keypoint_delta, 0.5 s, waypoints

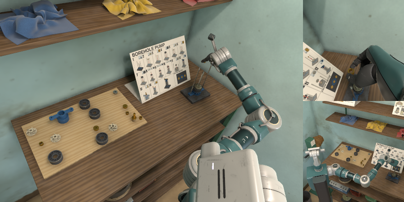R 372 617 926, -37 76 53, 82 0 57, 5, tips 16 32 124, 16 60 126, 7 44 66, -10 42 59, -22 41 53. Base. Camera 886, 8 72 69, 99 -12 0

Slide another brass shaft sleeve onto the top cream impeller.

R518504503507500506498500499t501505499i501495499m500500500r500500500l501500500 B500500500
